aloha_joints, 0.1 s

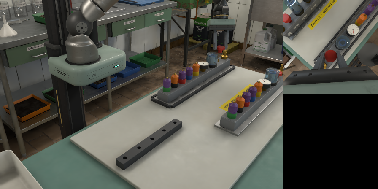R joints -64 47 -28 73 -6 64 92, 527 399 129, 29 -31 -91, -72 -70 1, 36. Torso joints 529. Camera 1079 -722 542, -59 65 -48, 74 68 0
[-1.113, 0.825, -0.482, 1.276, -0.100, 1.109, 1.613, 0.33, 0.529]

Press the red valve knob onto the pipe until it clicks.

[-1.118, 0.854, -0.475, 1.290, -0.094, 1.068, 1.632, 0.24, 0.529]
